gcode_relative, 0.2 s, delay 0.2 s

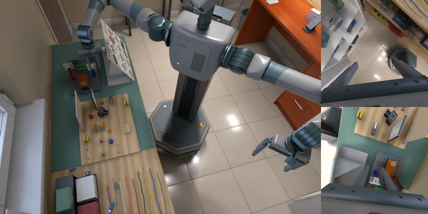R 297 -568 950, 0 -1 -100, 80 -60 1, 42. L 433 532 1090, 0 0 -100, 0 -100 0, 128. Base. Camera 930 214 1928, -49 -23 -84, -48 87 5

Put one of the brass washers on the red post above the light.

T1 G91 G1 X28.8 Y43.6 Z-6.5 A0.0 B-0.3 C4.7 S42.3
T2 G91 G1 X0.3 Y0.1 Z-0.2
